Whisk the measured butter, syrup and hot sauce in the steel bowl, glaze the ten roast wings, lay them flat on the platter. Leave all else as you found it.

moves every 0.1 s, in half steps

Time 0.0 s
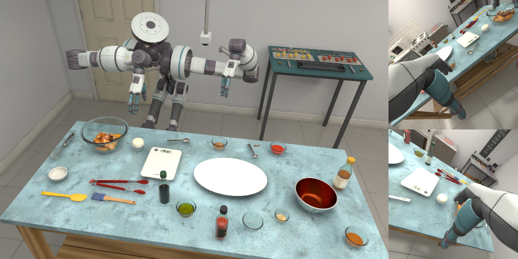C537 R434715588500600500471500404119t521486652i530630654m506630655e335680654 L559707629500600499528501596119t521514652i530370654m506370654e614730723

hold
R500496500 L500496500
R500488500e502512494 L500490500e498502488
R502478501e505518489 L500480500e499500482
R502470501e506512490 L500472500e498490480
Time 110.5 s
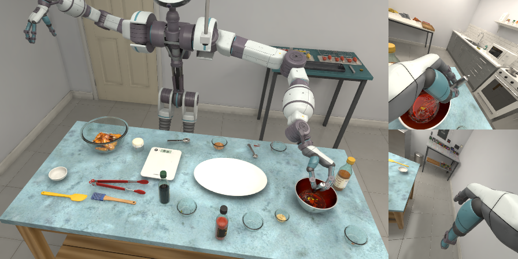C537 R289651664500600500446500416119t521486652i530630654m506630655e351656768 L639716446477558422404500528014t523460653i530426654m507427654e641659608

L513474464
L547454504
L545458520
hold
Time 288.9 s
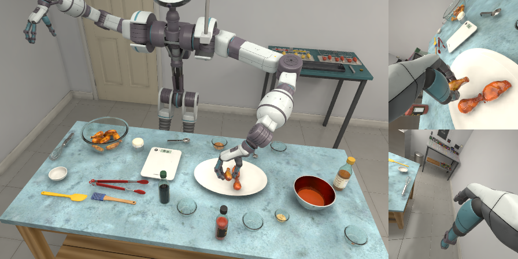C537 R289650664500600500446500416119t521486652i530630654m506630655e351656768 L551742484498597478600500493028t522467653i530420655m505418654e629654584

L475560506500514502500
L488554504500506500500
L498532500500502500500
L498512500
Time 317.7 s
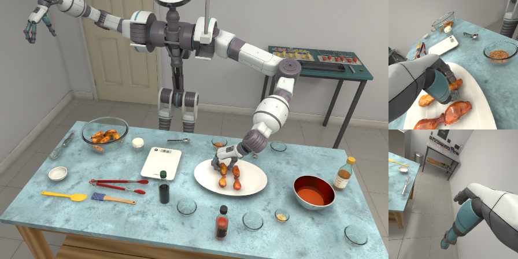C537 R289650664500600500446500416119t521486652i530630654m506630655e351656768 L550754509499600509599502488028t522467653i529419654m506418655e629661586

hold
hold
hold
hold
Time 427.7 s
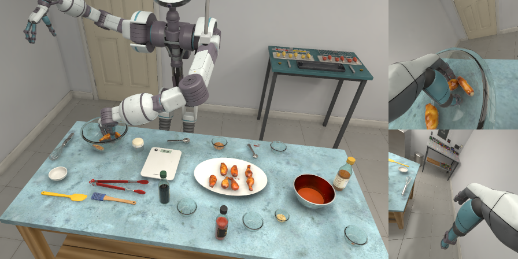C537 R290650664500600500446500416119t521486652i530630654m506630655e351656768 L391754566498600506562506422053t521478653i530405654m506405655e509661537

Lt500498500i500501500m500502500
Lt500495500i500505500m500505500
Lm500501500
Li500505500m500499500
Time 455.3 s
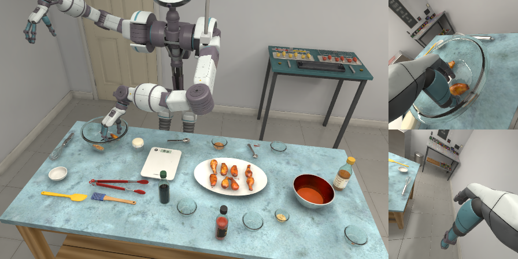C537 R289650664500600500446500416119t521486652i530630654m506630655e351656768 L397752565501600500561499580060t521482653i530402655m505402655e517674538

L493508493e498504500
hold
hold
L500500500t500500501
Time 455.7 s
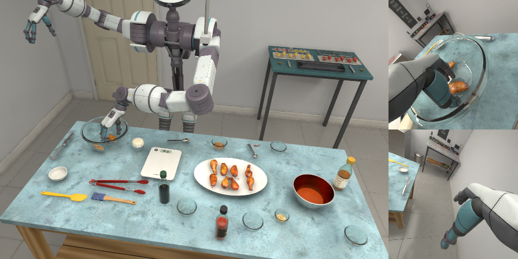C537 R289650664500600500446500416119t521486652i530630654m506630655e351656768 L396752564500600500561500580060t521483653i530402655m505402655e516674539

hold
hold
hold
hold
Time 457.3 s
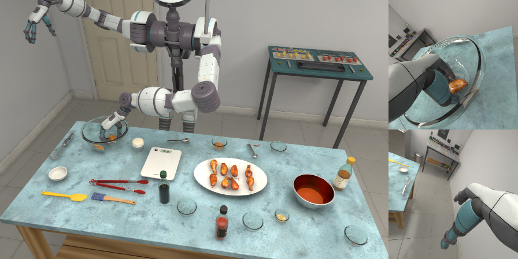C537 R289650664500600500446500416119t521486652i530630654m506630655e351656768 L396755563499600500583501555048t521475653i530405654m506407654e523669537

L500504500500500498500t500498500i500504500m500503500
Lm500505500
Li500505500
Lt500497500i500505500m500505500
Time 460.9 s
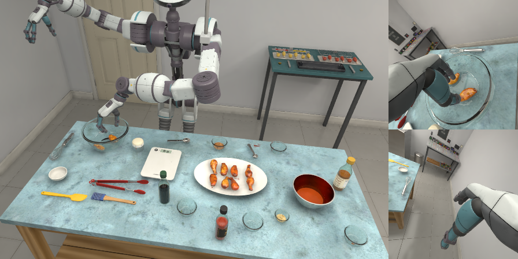C537 R290650664500600500446500416119t521486652i530630654m506630655e351656768 L397734562500600500579500562050t521477653i530407655m506407655e523655535

L508538515500498500500e498522502
L505540509
L503540504
L502540500
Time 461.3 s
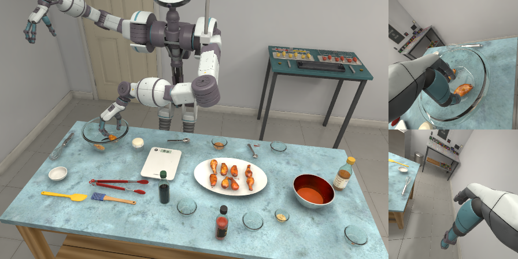C537 R289650664500600500446500416119t521486652i530630654m506630655e351656768 L398742563500600500578500562050t521477653i530407655m506407655e523661535

L500540500
L500538500e497520505
L500536502
L500532500
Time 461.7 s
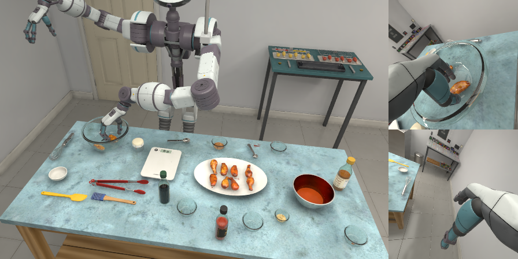C537 R289650664500600500446500416119t521486652i530630654m506630655e351656768 L398749563500600500578500562050t521477653i530407655m506407655e522665536

L498528500
L498524498
L497522496
L497520496
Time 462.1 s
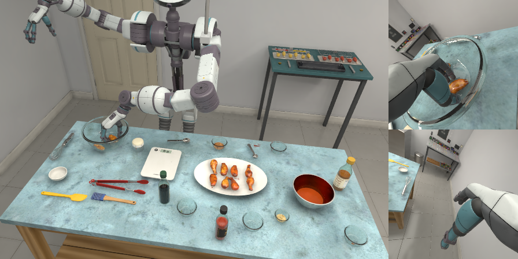C537 R290650664500600500446500416119t521486652i530630654m506630655e351656768 L397754563500600500578500562049t522476653i530407655m506407655e522669537

L498512498
hold
Lt500502500
Lt500503500
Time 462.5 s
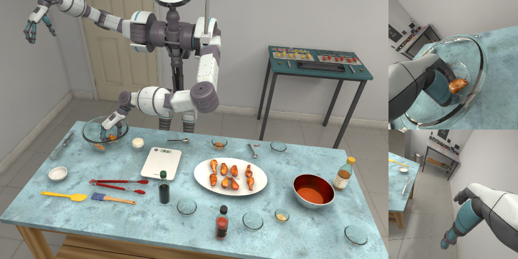C537 R290650664500600500446500416119t521486652i530630654m506630655e351656768 L397755563500600500578501562048t522476653i530407654m506407654e522670537

hold
hold
Lt499504500
Li500499500
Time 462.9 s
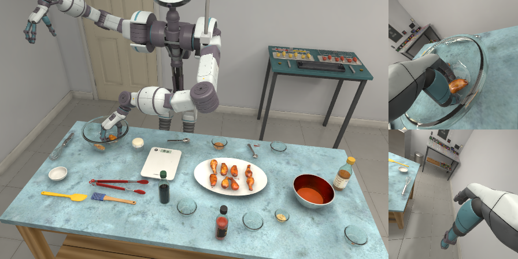C537 R290650664500600500446500416119t521486652i530630654m506630655e351656768 L397755563500600500578501562049t521476653i530408654m506407654e522670537

hold
hold
Lt500498500i500503500m500504500
Lt500496500i500504500m500505500
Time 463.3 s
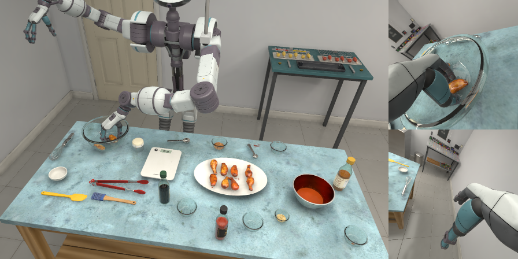C537 R290650664500600500446500416119t521486652i530630654m506630655e351656768 L397755563500600500578501562047t521476653i530408654m506409654e522670537

Lm500505500
Lt500496500i500504500m500505500
Lt500497500i500504500m500505500
Lt500497500i500504500m500505500
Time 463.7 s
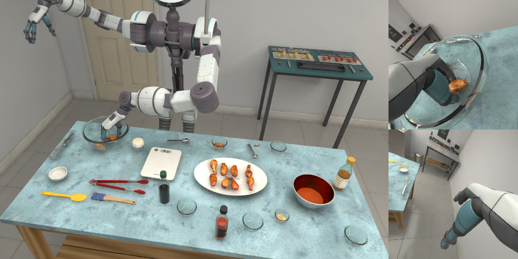C537 R290650664500600500446500416119t521486652i530630654m506630655e351656768 L397755563499600499578501562038t521472653i530412654m506415654e522670537

Lt500497500i500504500m500505500
Lt500496500i500504500m500505500
Lt500501500i500499500m500505500
Lt500499500i500501500m501500500
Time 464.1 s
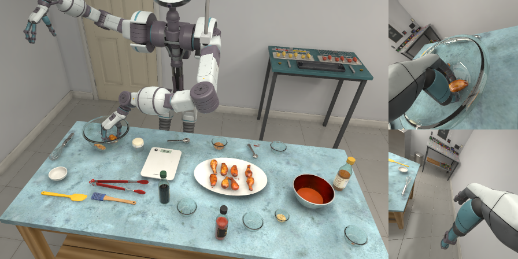C537 R290650664500600500446500416119t521486652i530630654m506630655e351656768 L397755563499600500578501562034t521471653i530414655m506420655e522670537

Lt500496499i500503499m500500499
Lt500492499i500505499m500501499
Lt501490498i500506499m500503499
hold
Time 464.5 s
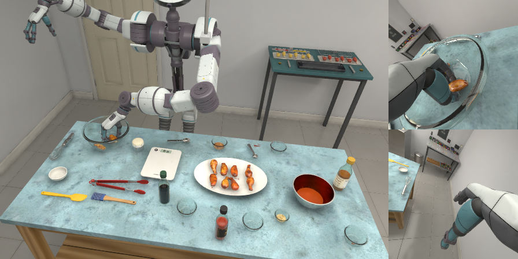C537 R290650664500600500446500416119t521486652i530630654m506630655e351656768 L397755563500600500578501562032t521469653i530415654m506420654e522670537

Li500506499m500503499
L502500500
L502494500m500503499
L500488500e497486496
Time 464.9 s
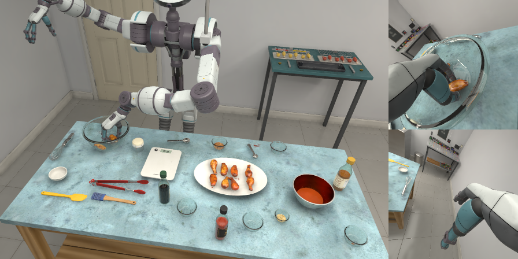C537 R289650664500600500446500416119t521486652i530630654m506630655e351656768 L397754563500600500578500562031t522469653i530415654m506420654e522670537

L500472500e497474494
L500454500e499466494
L500430498t500495499i500504499e503454494
L500414498e505442491
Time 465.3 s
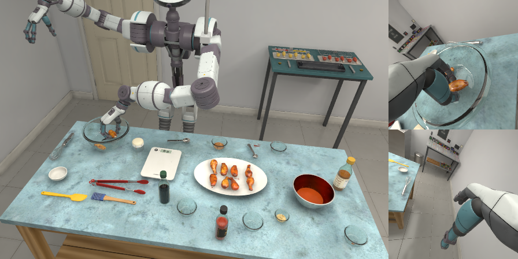C537 R289650664500600500446500416119t521486652i530630654m506630655e351656768 L397744563500600499578501562031t521469653i530415654m506420654e522664536

L497402490e505434491
L491402477m500502499e505434493
L481414450e503440495
L471440425e500454498
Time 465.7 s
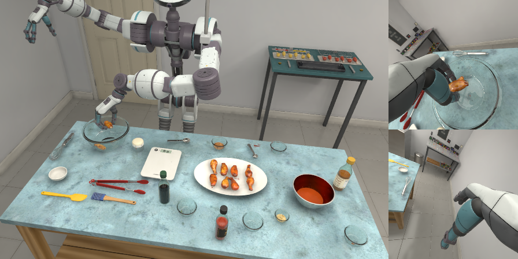C537 R290650664500600500446500416119t521486652i530630654m506630655e351656768 L395725556500600499578501562032t521470653i530416654m506420654e523651534

L470466417e498472498
L474478427e496484499
L483488452t501493499m500502500e498492500
L493494479
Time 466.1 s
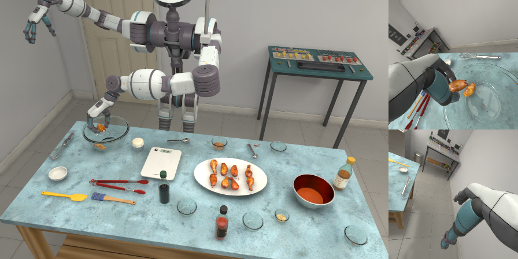C537 R289650664500600500446500416119t521486652i530630654m506630654e351656768 L390721544500600500578500562032t521470653i530415654m506420654e522647534

hold
Lt500494499
L500502500
L508502497
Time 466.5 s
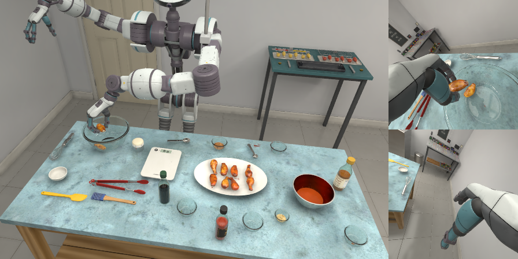C537 R290650664500600500446500416119t521486652i530630654m506630655e351656768 L390721544500600500578500562032t521470653i530415654m506420654e522646534

L535502489500498500500
L568500478500496500500
L602500467500494500500e601492498
L622500463500494500500e622488505
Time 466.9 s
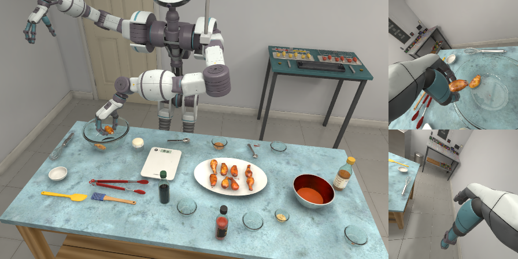C537 R289651664500600500446500416119t521486652i530630654m506630655e351656768 L405722539500600499576501564032t521470653i530415654m506420654e534646534

L632502461502494500500e633490512
L632500459502494500500t501493499e634492520
L630504462502494498500t501492499i500505499e633494528
L630502460500494498500t501491498m500503499e630492534
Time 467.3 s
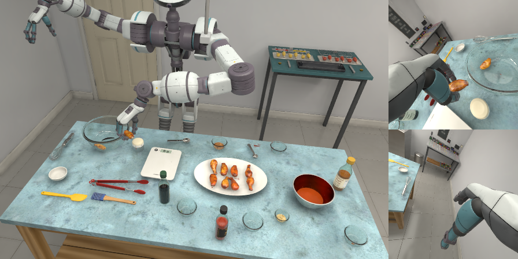C537 R290650664500600500446500416119t521486652i530630654m506630655e351656768 L432722531500600500574501567031t521469653i530415654m506420654e562645538

L630500460500494500500e627490543
L632504461502494500500t501491498i500506499m500504499e624494549
L630498460502494500500t501492499i500505499m500503499e621490558
L629500458500494498500t501494499e614490563
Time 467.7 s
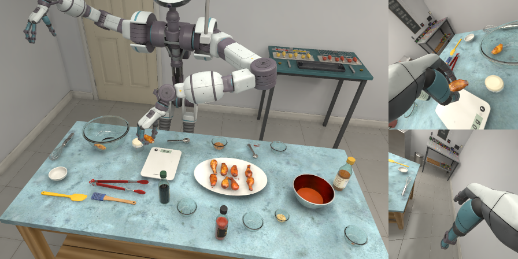C537 R290650664500600500446500416119t521486652i530630654m506630655e351656768 L458722523499600500571501570031t522469653i530415654m505420654e587643548

L630504460500494498500e608494568
L630502460500492498500t500493499e605494572
L630500460502492500500i499504499e600494577
L630502460502494500500i499505499e592496578
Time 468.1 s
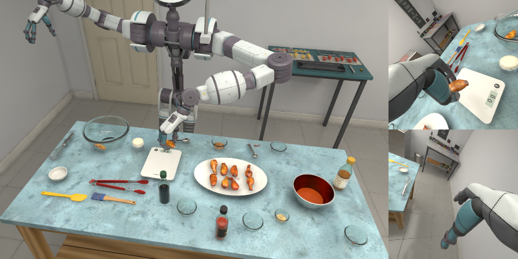C537 R289650664500600500446500416119t521486652i530630654m506630655e351656768 L484722515499600500568500574031t522470653i530415654m505420654e609642562

L630502460500494500500i500504500e584498579
L630502460500494498500e576500580
L630500460500494498500t501491498i500505499e568500579
L629498458500494500500t501490498i500506498e561500578
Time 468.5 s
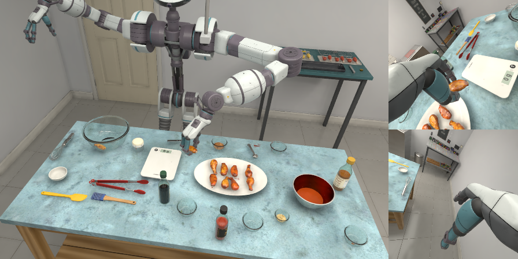C537 R290650664500600500446500416119t521486652i530630654m506630655e351656768 L511722507500600500565501576031t522469653i530416655m505420654e625642579

L630504460500494500500e555504573
L632502459500492500500m501503499e548506572
L630502460500492498500e539506563
L629498458500494498500e535504560
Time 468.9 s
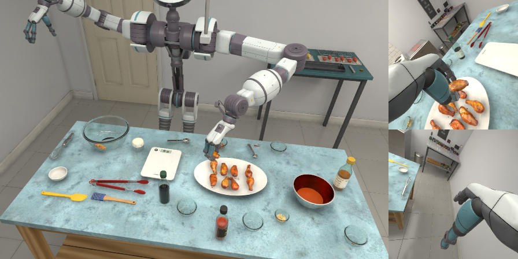C537 R290650664500600500446500416119t521486652i530630654m506630655e351656768 L537723499500600499561501579031t522469653i530416654m506420654e635643593

L630502460502494498500e527506551
L629500458500494500500e525506549
L629502458500492500500e520504542
L632506459500494498500
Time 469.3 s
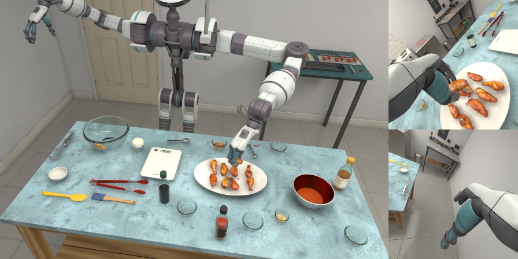C537 R289650664500600500446500416119t521486652i530630654m506630655e351656768 L564723491499600500557500582031t522469653i530416654m506420654e640644603

L632502459500494498500
L630506460500494498500
L630506460500492498500
L632508459500492498500
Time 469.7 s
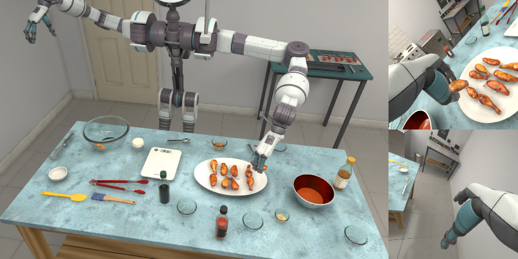C537 R290650664500600500446500416119t521486652i530630654m506630655e351656768 L590724483500600500554500584031t522469653i530416654m506420654e642645607

L632510459500494500500
L629512458500494500500
L629514458500494498500e491500479
L630518460500492498500e488500471
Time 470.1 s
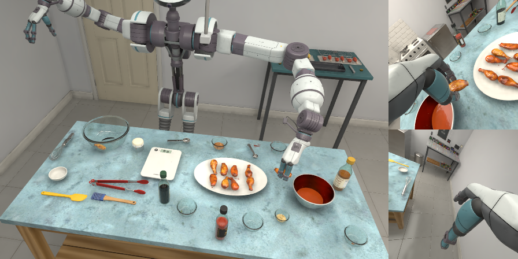C537 R290650664500600500446500416119t521486652i530630654m506630655e351656768 L617727475500600501550500586031t522469653i530416654m506420654e641646605

L630516460498492498500e483498464
L626518460498494498500
L618524463498494498500
L601546470502494498500
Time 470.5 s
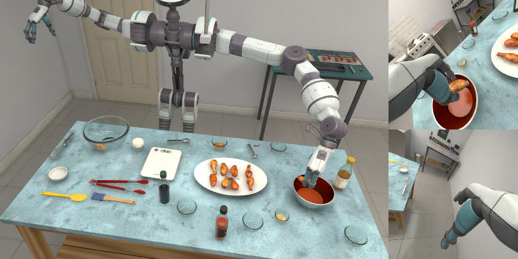C537 R289651664500600500446500416119t521486652i530630654m506630655e351656769 L641731467499600500547501588031t522469653i530416654m506420654e636647596

L566564479500494498500
L531578488499494496500
L508582499499494496500
L500568502500496498500e488522484
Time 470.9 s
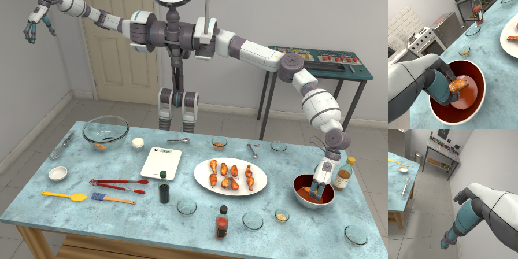C537 R290650664500600500446500416119t521486652i530630654m506630655e351656768 L648746465500600500543500590031t522469653i530416654m506420654e631654588

L498554502e490518485
L500542502t501494499i500503500e490516487
L498528500
Lt500493499i500505499
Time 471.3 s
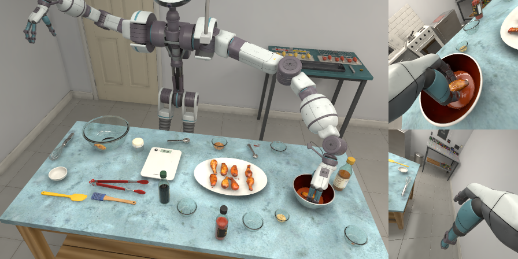C537 R290650664500600500446500416119t521486652i530630654m506630655e351656768 L648753465500600500543500590031t522469653i530415655m506420654e630657586

Lt500492499
Lt500493499
hold
hold
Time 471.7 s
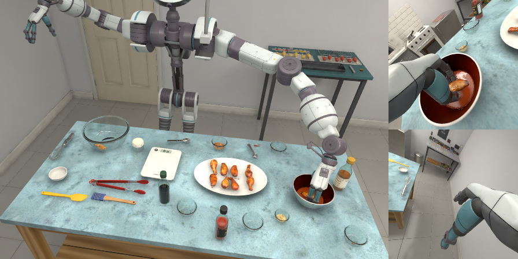C537 R289650664500600500446500416119t521486652i530630654m506630655e351656768 L648753465500600500543500590031t522470653i530416654m506420654e629657586

hold
hold
hold
hold
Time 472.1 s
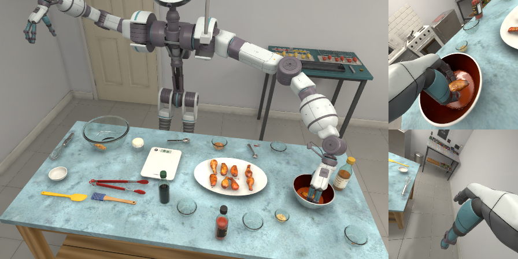C537 R290650664500600500446500416119t521486652i530630654m506630655e351656768 L648753465500600500543500590031t522470653i530416654m506420654e629657586

Lt500494499i499503500m500501500
Lt500499499i500499500m500495500
Lt500503500i500495500m500491500
Lt500504500i500495500m500491500
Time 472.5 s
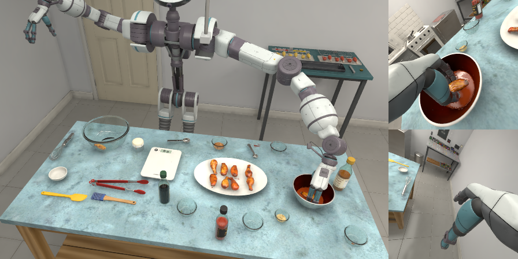C537 R290650664500600500446500416119t521486652i530630654m506630655e351656768 L648753465500600500543500590037t522471653i530413655m506414654e629657586

Lt500504500i500496500
hold
Lt500501500i500499500
Li500501500
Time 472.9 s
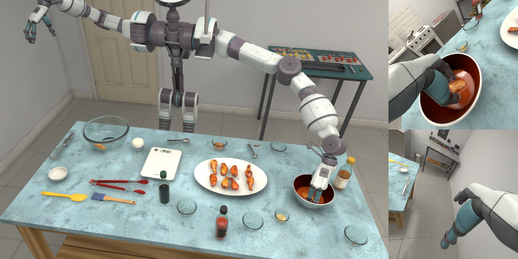C537 R289650664500600500446500416119t521486652i530630654m506630655e351656768 L648753465500600500543500590044t521474653i530410655m506410655e629657586

L496502503500504500500i500501500
L493508507500510500500
L489512510500514500500
L489512508500516500500
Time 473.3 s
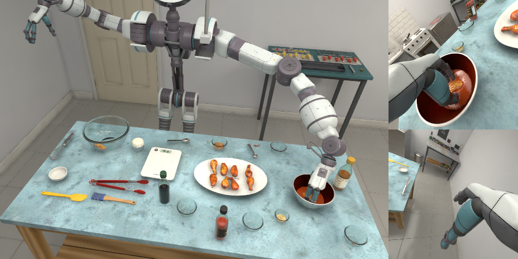C537 R289650664500600500446500416119t521486652i530630654m506630655e351656768 L646755466500600500549500587043t521474653i530410655m506410655e629658586

L493508505
L496504503
hold
hold
